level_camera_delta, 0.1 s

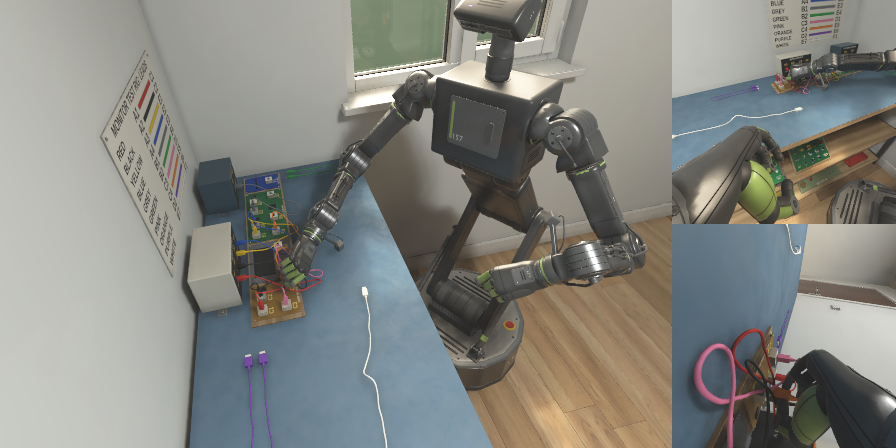R -229 848 773, -83 50 -23, 20 -12 -97, 4, tips 16 33 107, 18 59 110, 7 45 62, -10 43 55, -22 42 50. L 313 762 649, -7 86 50, 99 0 13, 15, tips 17 -26 107, 17 -68 108, 7 -44 74, -10 -40 66, -21 -39 60. Base. Camera 898, -6 65 76, 100 9 0

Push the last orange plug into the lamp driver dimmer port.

R499502500500500500496t502513493i502486492m500500500r500500500l500499501 L500500500500500500501t500500500i500500500m500500499r500500500l500500500 B500500500
